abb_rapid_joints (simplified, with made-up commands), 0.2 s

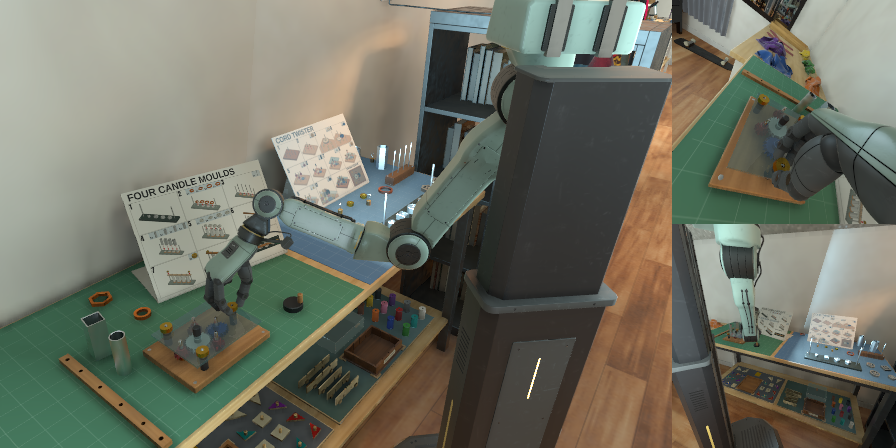R joints -74 23 86 25 -82 -42, 146 605 76, 0 0 -100, -49 87 0, 16, tips 19 38 148, 32 72 150, 8 74 149, -13 50 69. Torso joints 730. Base. Camera -835 509 821, 87 -13 -47, -14 -99 3
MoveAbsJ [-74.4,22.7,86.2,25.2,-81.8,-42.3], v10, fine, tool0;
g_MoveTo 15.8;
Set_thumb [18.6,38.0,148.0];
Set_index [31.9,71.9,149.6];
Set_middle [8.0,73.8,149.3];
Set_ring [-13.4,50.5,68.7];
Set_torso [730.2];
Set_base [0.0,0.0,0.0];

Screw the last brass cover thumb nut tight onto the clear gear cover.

MoveAbsJ [-77.6,18.8,92.1,14.9,-76.6,-23.8], v300, fine, tool0;
g_MoveTo 0.9;
Set_thumb [23.5,66.0,137.5];
Set_index [28.2,58.2,144.3];
Set_middle [7.4,60.2,143.2];
Set_ring [-13.4,51.0,67.3];
